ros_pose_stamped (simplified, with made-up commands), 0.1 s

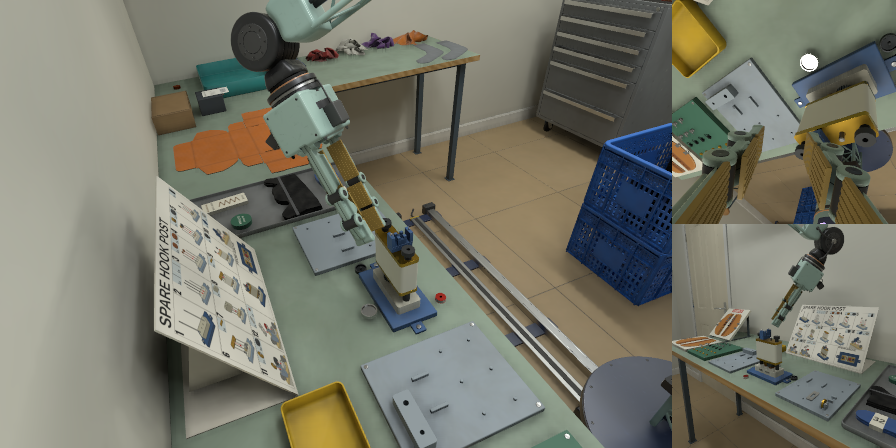R 787 -330 215, -26 51 -82, -67 -70 -23, 47. Base. Camera 998 182 647, -23 -76 -61, -93 35 -8
pose: {position: {x: 0.7866, y: -0.3304, z: 0.2149}, orientation: {x: -0.898, y: 0.325, z: 0.216, w: 0.205}}
gripper: {position: 0.0475}
base: {forward: 0.0000, left: 0.0000, turn_left: 0.000}

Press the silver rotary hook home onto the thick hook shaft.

pose: {position: {x: 0.8015, y: -0.3270, z: 0.1729}, orientation: {x: -0.941, y: 0.247, z: 0.191, w: 0.126}}
base: {forward: 0.0000, left: 0.0001, turn_left: 0.000}
